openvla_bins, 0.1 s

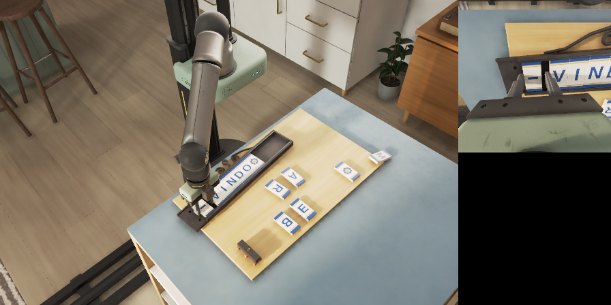R -76 158 1283, 7 66 75, 69 -57 44, 43. Base. Camera 1091, -7 -66 -75

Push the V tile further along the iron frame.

129 128 129 128 128 128 99 128 128 128
